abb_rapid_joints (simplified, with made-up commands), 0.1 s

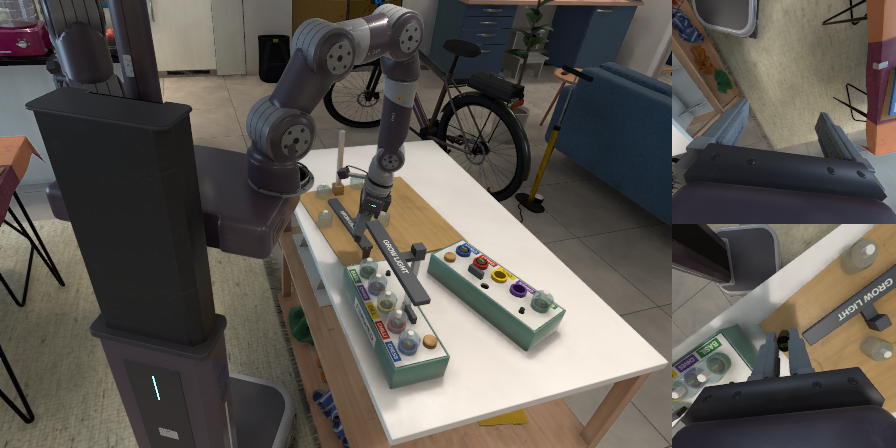R joints 43 33 38 109 40 14 -1, 263 -332 110, -3 24 -97, 99 13 0, 17. L joints 45 19 22 97 0 43 -45, 338 463 295, 0 0 -100, 0 100 0, 94. Torso joints 839. Base. Camera -691 -436 803, 80 14 -58, 22 -97 6
T_ROB_R: MoveAbsJ [43.4,33.4,37.8,108.6,40.1,13.8,-0.8], v10, fine, tool0;
T_ROB_R: g_MoveTo 17.3;
T_ROB_L: MoveAbsJ [44.8,18.8,21.7,97.0,-0.1,42.5,-44.7], v10, fine, tool0;
T_ROB_L: g_MoveTo 94.0;
Set_torso [838.6];
Set_base [0.0,0.0,0.0];

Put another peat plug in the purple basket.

T_ROB_R: MoveAbsJ [51.7,30.6,28.0,115.4,34.9,18.5,13.9], v400, fine, tool0;
T_ROB_R: g_MoveTo 17.2;
T_ROB_L: MoveAbsJ [44.7,18.8,21.7,97.0,-0.1,42.5,-44.6], v10, fine, tool0;
Set_base [-0.1,0.0,0.0];
